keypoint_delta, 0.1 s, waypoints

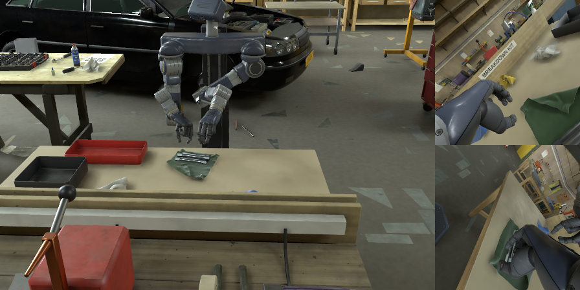R -172 865 1897, -8 97 -25, 96 0 -29, 15, tips 15 26 125, 15 68 125, 6 43 74, -10 40 66, -22 39 60. L -62 776 1699, -8 96 -28, 41 29 86, 27, tips 15 -26 124, 24 -68 125, 6 -68 125, -10 -41 66, -21 -39 60. Base. Camera 1744, 0 43 90, 100 1 0

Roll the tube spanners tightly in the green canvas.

R500499501504501497495500499t500500500i500499500m501500500r500500500l500500500 L506518511491500500493498500t500502500i501500500m500499500r500500500l500500500 B500500500
